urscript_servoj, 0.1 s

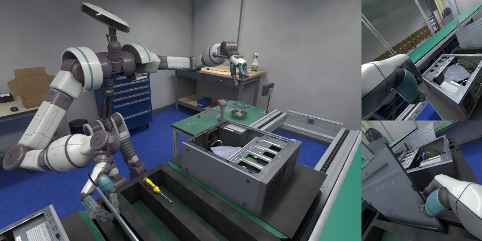R joints 23 46 -5 123 0 -91 141, 659 -504 971, 81 -2 -59, -17 -96 -20, 0, tips 22 50 152, 30 66 154, 5 66 154. L joints 80 73 -42 109 91 -53 -3, 717 342 1222, 27 -21 -94, -77 54 -34, 24, tips 21 -27 153, 22 -89 155, 9 -54 93. Torso joints 495. Base. Camera 1106 -746 1496, -54 73 -41, 81 59 -1
servoj([0.4060, 0.8104, -0.0831, 2.1407, -0.0076, -1.5914, 2.4617]) # right
rq_move(255) # right
set_thumb([0.022, 0.050, 0.152]) # right
set_index([0.030, 0.066, 0.154]) # right
set_middle([0.005, 0.066, 0.154]) # right
servoj([1.3988, 1.2664, -0.7357, 1.9062, 1.5868, -0.9274, -0.0574]) # left
rq_move(204) # left
set_thumb([0.021, -0.027, 0.153]) # left
set_index([0.022, -0.089, 0.155]) # left
set_middle([0.009, -0.054, 0.093]) # left
set_torso([0.495])
set_base([0.000, 0.000, 0.0000])

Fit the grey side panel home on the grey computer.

servoj([0.5503, 0.8242, -0.1227, 2.1526, 0.0551, -1.7619, 2.3131]) # right
set_thumb([0.026, 0.083, 0.136]) # right
set_index([0.029, 0.044, 0.144]) # right
set_middle([0.007, 0.055, 0.148]) # right
servoj([1.3960, 1.2668, -0.7365, 1.9042, 1.5884, -0.9250, -0.0604]) # left
set_thumb([0.021, -0.028, 0.153]) # left
set_base([0.000, 0.000, 0.0001])
